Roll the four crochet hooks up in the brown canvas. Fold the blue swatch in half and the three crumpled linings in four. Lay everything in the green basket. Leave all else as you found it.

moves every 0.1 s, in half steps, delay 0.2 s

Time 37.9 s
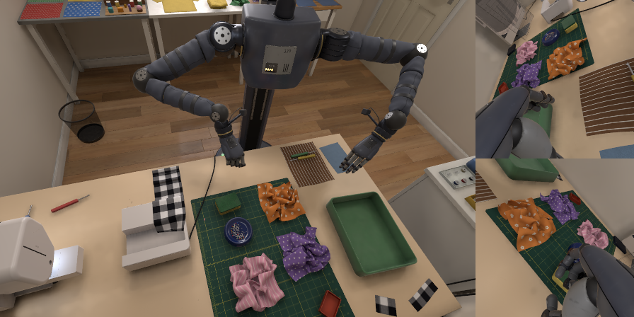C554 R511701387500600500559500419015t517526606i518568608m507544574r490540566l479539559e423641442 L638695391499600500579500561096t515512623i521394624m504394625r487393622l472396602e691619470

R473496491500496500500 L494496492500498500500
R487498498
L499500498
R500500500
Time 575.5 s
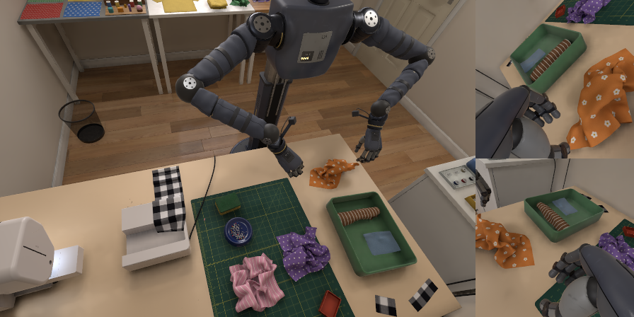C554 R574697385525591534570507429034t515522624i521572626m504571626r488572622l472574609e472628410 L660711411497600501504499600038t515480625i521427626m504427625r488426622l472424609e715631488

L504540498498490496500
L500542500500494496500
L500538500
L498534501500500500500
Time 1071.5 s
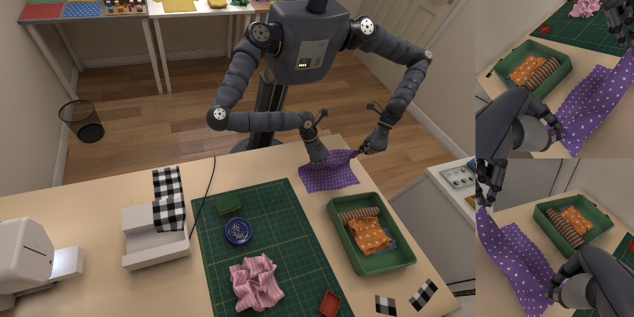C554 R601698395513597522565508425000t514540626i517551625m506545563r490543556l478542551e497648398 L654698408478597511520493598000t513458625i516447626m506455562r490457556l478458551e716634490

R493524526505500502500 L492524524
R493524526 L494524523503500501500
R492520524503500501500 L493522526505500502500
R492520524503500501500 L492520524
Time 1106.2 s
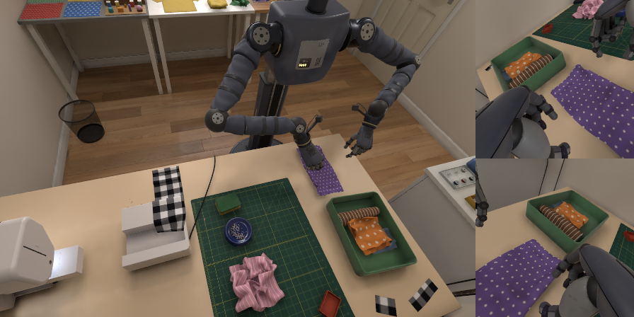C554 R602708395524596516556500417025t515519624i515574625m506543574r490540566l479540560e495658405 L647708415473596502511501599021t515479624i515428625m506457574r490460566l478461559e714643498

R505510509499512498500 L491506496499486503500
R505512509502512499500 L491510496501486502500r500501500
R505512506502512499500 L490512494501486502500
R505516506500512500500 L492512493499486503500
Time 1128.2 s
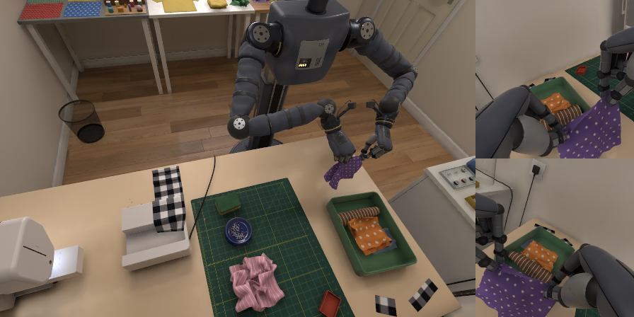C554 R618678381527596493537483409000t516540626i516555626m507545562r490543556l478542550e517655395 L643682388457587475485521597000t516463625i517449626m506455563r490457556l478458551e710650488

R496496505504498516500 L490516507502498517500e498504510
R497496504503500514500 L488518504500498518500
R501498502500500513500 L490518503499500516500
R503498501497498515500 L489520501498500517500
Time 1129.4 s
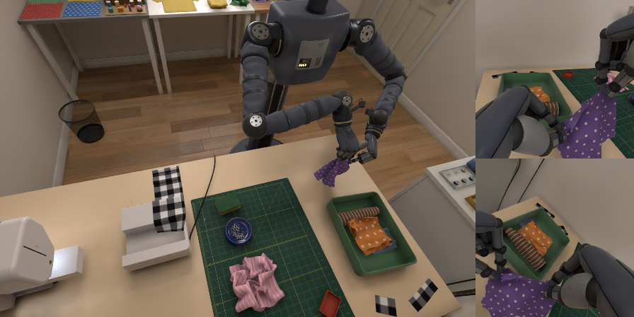C554 R617677382497600492543494410000t516540626i516555626m507545562r490543556l478542550e530647390 L636693390431567472477517596000t516463625i517449626m506455563r490457556l478458551e706658495

L500502500
hold
hold
hold
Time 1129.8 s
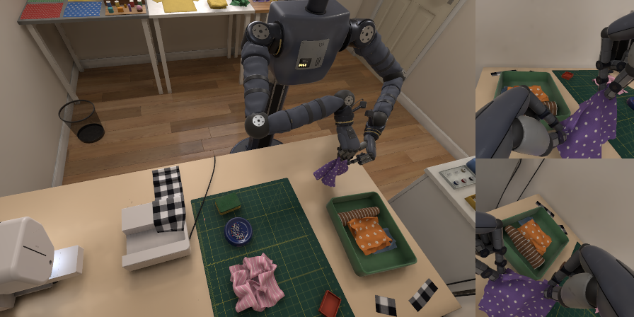C554 R617677382495600491543494410000t516540626i516555626m507545562r490543556l478542550e531647390 L636694389430565471476516596000t516463625i517449626m506455563r490457556l478458551e706659495

hold
hold
hold
hold
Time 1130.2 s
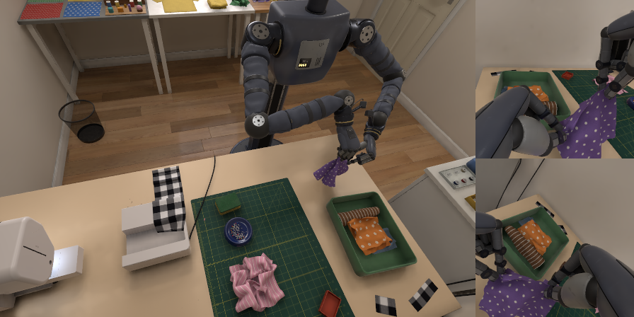C554 R617677382495600491543494410000t516540626i516555626m507545562r490543556l478542550e531647390 L636694390430565471476516596000t516463625i517449626m506455563r490457556l478458551e706659495

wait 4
Lt500488496i502512495
Lt499496498i500502499m500501504r500501502l501501502
Lt499507499i499489500m500500507r500502507l500501503
Lt499513499i498481500m500501510r500502506l500501505
Lt499514500i498481500l500501504
Lt500509500i499489500m500501504r500500502
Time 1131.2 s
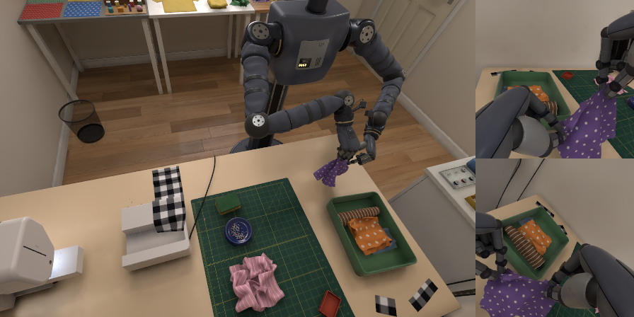C554 R617677382495600491543494410000t516540626i516555626m507545562r490543556l478542550e531647390 L636694390430565471476516596000t516465624i516445625m506456568r490459560l478459553e706659495

Lt500503500i500497500m500500502r500500502l500500502
Li500501500
Lr500500502l500500502
Lr500500502l501500501
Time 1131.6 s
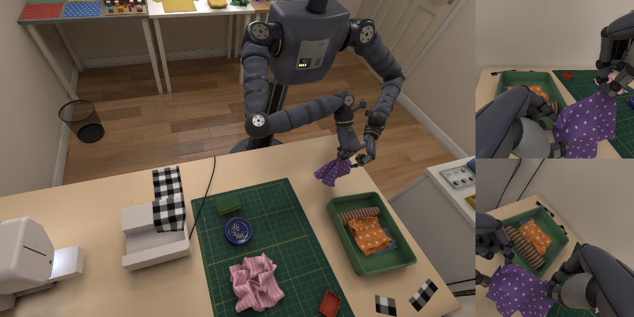C554 R617677382495600491543494410000t516540626i516555626m507545562r490543556l478542550e531647390 L636694390430565471476516596018t515476624i515430625m506457574r490460564l478460557e706659495

hold
Ll501501501
L498500501
L496502500
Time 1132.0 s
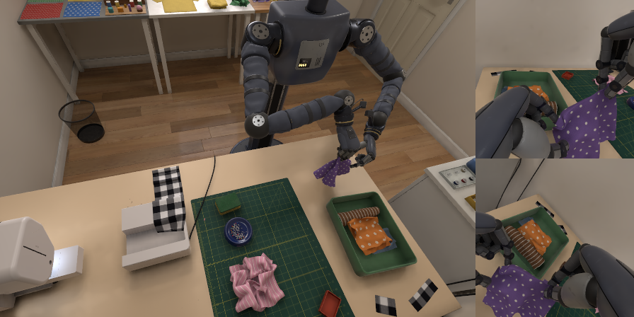C554 R617677382495600491543494410000t516540626i516555626m507545562r490543556l478542550e531647390 L636694390430565471476516596017t515476624i515430625m506457574r490460566l478460558e706659495

L493504499
L492508497
L487508498
L486508498
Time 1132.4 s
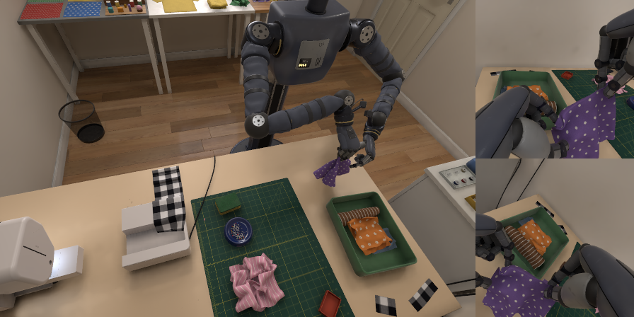C554 R617677382495600491543494410000t516540626i516555626m507545562r490543556l478542550e531647390 L635694390430565471476516596017t515476624i515430625m506457574r490460566l479461559e705659495

L487508498
L490506498
L494504501
L498502501
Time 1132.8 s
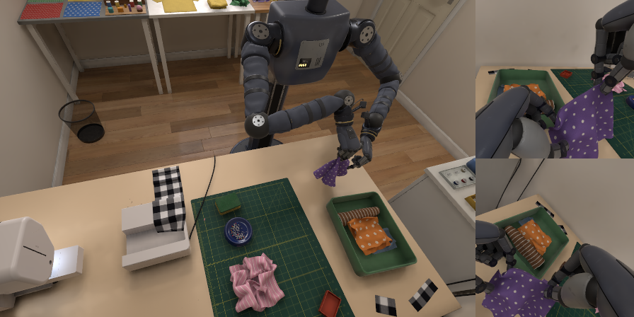C554 R617677382495600491543494410000t516540626i516555626m507545562r490543556l478542550e531647390 L632696389430565471476516596017t515476624i515430625m506457574r490460566l479461559e703663494

hold
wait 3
L496500497t500499500i500502500
L495502496t500496500i500505500
L495502496i500505500
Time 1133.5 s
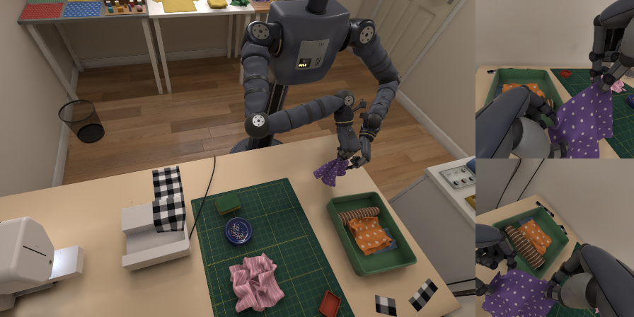C554 R617677382495600491543494410000t516540626i516555626m507545562r490543556l478542550e531647390 L632697389430565471476516596017t515476624i515430625m506457574r490460566l479461559e702663494

L495502496t500496500i500506500
Lt500497500i500506500
Lt500497500i501506500
Lt500497501i501506500
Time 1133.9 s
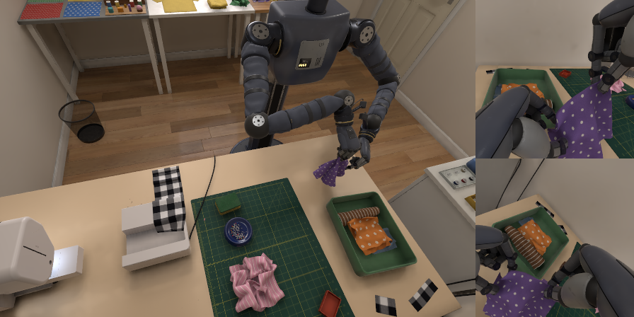C554 R617677382495600491543494410000t516540626i516555626m507545562r490543556l478542550e531647390 L631697388430565471476516596011t515472624i515435626m506457574r490460566l479461559e702664493

Lt500497500i501506500
Lt499496500i500506500
Lt499495500i500506500
Lt500495500i501506499
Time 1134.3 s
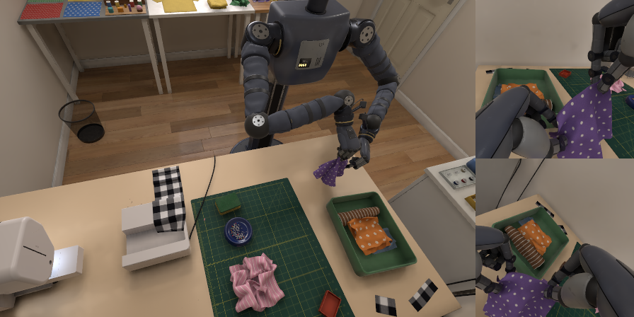C554 R617677382495600491543494410000t516540626i516555626m507545562r490543556l478542550e531647390 L631697388430565471476516596003t515468624i516443626m506457574r490460566l479461559e702664493

Lt500495500i501506498
Lt500495500i501505499
Lt500494500
Lt500493499
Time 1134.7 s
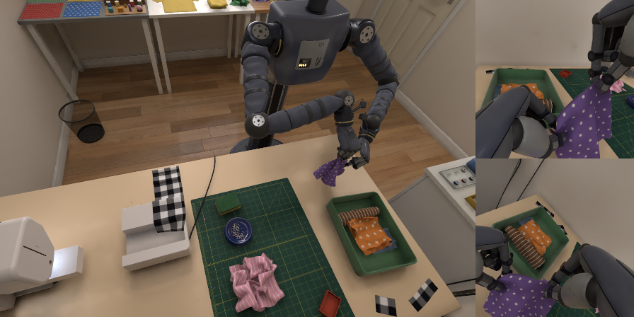C554 R617677382495600491543494410000t516540626i516555626m507545562r490543556l478542550e531647390 L631697388430565471476516596000t515464625i517449625m506457574r490460566l479461559e702664493

Lt500492499
Lt501492498
Lt502484495i502514495m500500498r500500498l500500499
Lt503476490i504523490m500500497r500500497l501500497
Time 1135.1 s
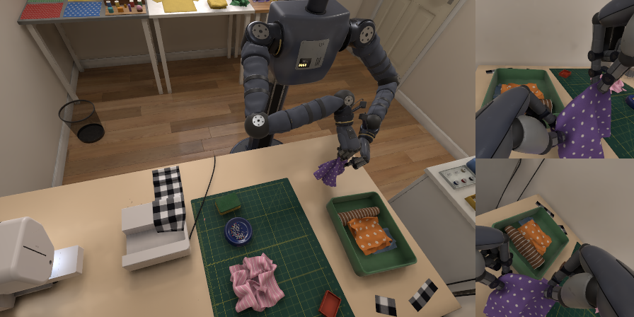C554 R617677382495600491543494410000t516540626i516555626m507545562r490543556l478542550e531647390 L631697388430565471476516596000t514462625i517447626m506457574r490460566l479461559e702664493

Lt503474488i505526488m500500497
Lm500500497r500500497l501499497
Lm500500497r500500497l501500498
Lm500500497l500500498
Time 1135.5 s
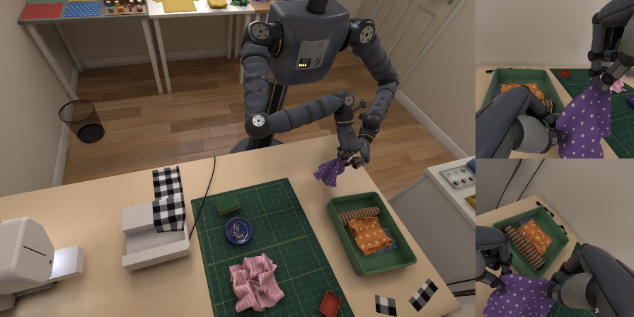C554 R617677382495600491543494410000t516540626i516555626m507545562r490543556l478542550e531647390 L631697388430565471476516596000t514462625i517448626m506456571r490460563l479461556e702664493

Lm500500497r500500497l500500498
R499498498499500498500 L504496498498500496500m500500497l500500498
R500498496500500496500 L508492498499500494500m500500497r500499497l500499498
R502498495501500493500 L512490496500500491500m500500497l500499498
R503498494500500491500 L513488495500502491500m500500497r500499498
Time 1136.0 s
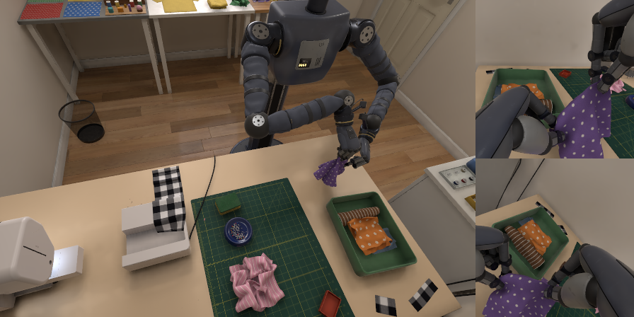C554 R617676382496600491543494410000t516540626i516555626m507545562r490543556l478542550e530647390 L631696388431566471476517596000t514462625i517448626m506456567r490460559l479460553e702664493

R503498494499500489500 L515486494499502489500m500499498r500499498l500499499
R503498494499500489500 L517484493500500487500l500499499
R503498492499500489500 L517482493500500487500m500499499r500499499
R503498489498502488500 L517482493500500487500r500498499
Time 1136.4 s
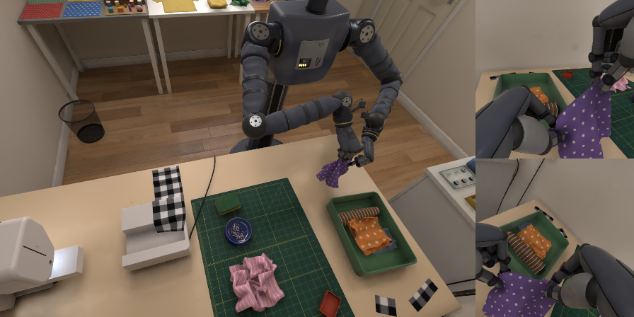C554 R618676381503600491543490410000t516540626i516555626m507545562r490543556l478542550e528648391 L635694387436571471478519596000t514462625i517448626m506456563r490459557l478459552e704661491

R504498491498502488500 L517482493499500485500
R504498491500500487500 L516480492499500485500t503473489
R504498491500500487500 L516478492499502485500
R504498491499500485500 L514480493499502485500
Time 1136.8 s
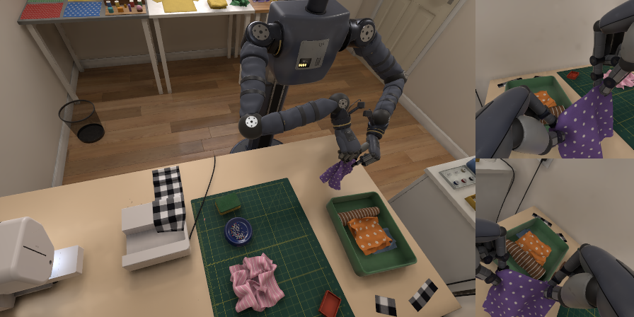C554 R619676379512599490541486410000t516540626i516555626m507545562r490543556l478542550e525650392 L639691385444577471480522596000t514462625i517448626m506455563r490457556l478458551e706657489

R504498491497500486500 L513478491499500485500
R504498491498500488500 L513478491501500484500
R504498491498502488500 L513478491502500486500
R503498489500502487500 L511478492500500487500e508480485
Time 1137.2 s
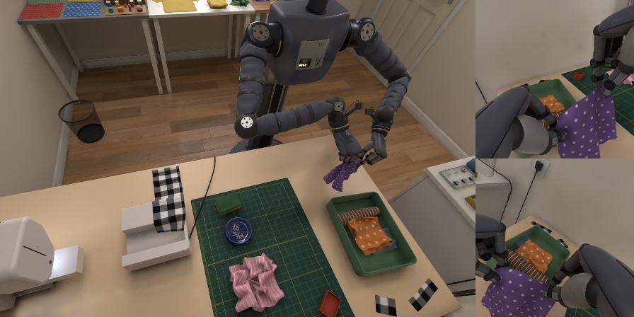C554 R621675376522597489539481410000t516540626i516555626m507545562r490543556l478542550e521652393 L642686383453583470483525595000t514462625i517448626m506455563r490457556l478458551e708654487

R504498491500500487500 L511480490498502488500
R504498491498500488500 L511480490500502487500
R503500494499500489500 L510482493500500487500
R503500494500500491500 L506482495499500489500
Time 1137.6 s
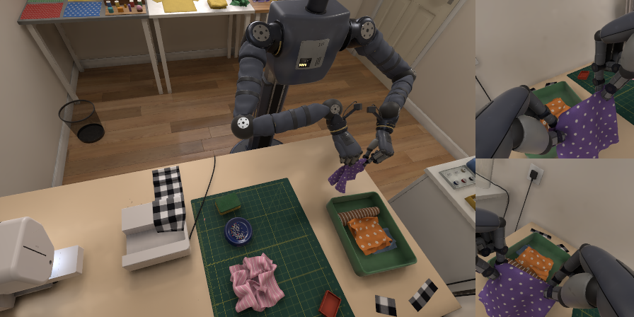C554 R622675374531594488537477410000t516540626i516555626m507545562r490543556l478542550e519654395 L645682381461587470487526596000t514462625i516448626m506455563r490457556l478458551e709651483

R503500494498500492500 L505484493500500491500
R502498495498500492500 L503486494500500491500
R501498497 L503492496
hold
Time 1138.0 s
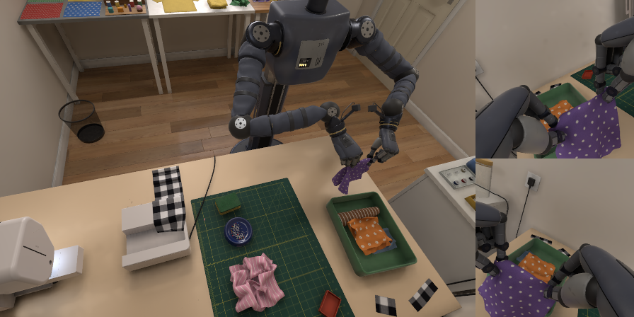C554 R623675373537592487535473410000t516540626i516555626m507545562r490543556l478542550e517655396 L647678379468590470489528595000t514462625i516448626m506455563r490457556l478458551e709649481

L500498500
hold
hold
hold
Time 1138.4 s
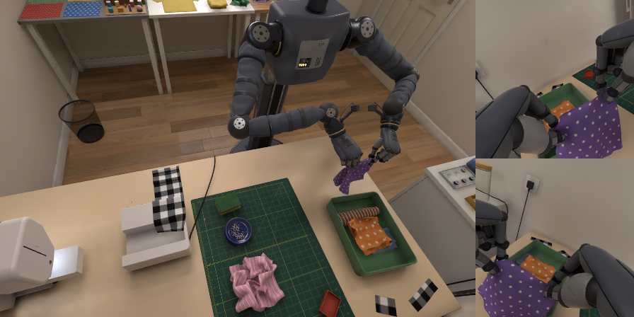C554 R623674373538591487535473410000t516540626i516555626m507545562r490543556l478542550e517655396 L647678379470590470489528595000t514462625i516448626m506455563r490457556l478458551e709649480

hold
R500500500
Li505524489
Lt502485494i502512495m500501502r500501502l500501501
Lt501508499i500490500m500501506r500501503l500501503
Lt500523499i498471500m500503509r500503508l501503506
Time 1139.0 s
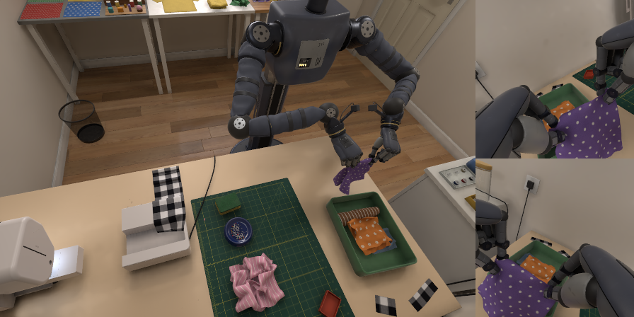C554 R623674373538591487535473410000t516540626i516555626m507545562r490543556l478542550e517655396 L647678379470590470489528595000t514462625i516448626m506455563r490457556l478458551e709649480

Lt501527499i499471499m500500506r500502505l501502507
Lt500521500m500500503r500501503
Lt500508500i500494499m500499504r500500502
Lm500500503
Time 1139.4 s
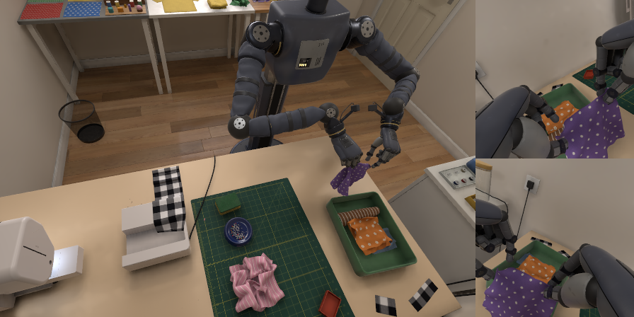C554 R623674373538591487535473410000t516540626i516555626m507545562r490543556l478542550e517655396 L647678379469590470489528595028t515483624i515422625m506457571r490460563l479461558e709649480

Lr500500502l500500501
Lr500500502
hold
hold
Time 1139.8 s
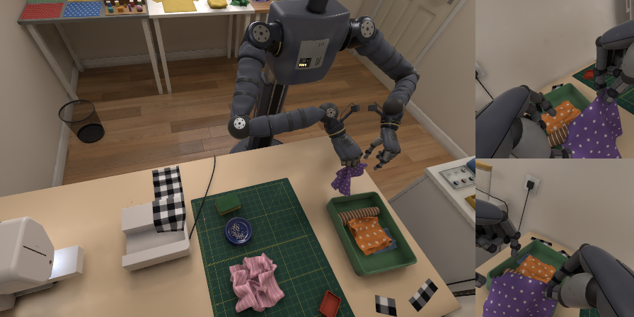C554 R623674373538591487535473410000t516540626i516555626m507545562r490543556l478542550e517655396 L647678379469590470489528595034t515487624i515420625m506457574r490460564l478461559e709649480

hold
hold
hold
L498498501
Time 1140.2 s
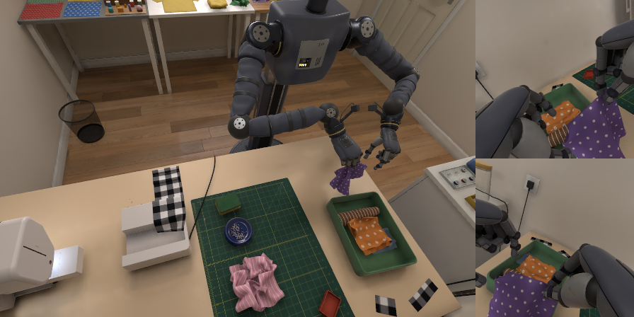C554 R623674373538591487535473410000t516540626i516555626m507545562r490543556l478542550e517655396 L647678379469590470489528595034t515487624i515420625m506457574r490460566l478461560e709649480

R499498503502500499500 L496498502499502503500
R500496504 L495496503501502506500
R501494506502500499500e500494496 L496494505502502508500
R500494509504500498500 L492492506501502511500
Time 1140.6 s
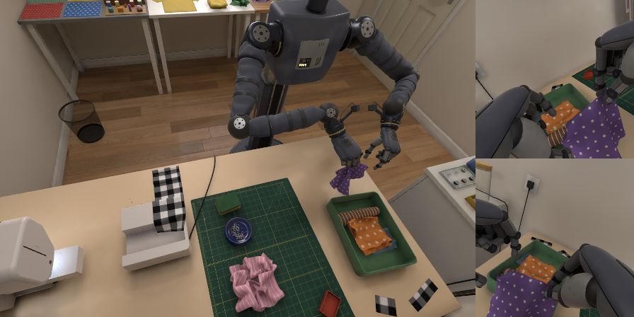C554 R623674373539591488535473410000t516540626i516555626m507545562r490543556l478542550e517655396 L646677379468590470490528595034t515487624i515420625m506457574r490460566l478461560e709649481

R500494509 L489492506499502512500
R500492509504500498500 L489492506502502512500
R500492509504500498500 L489490506502502512500
R500492509504500500500 L489490506500504513500
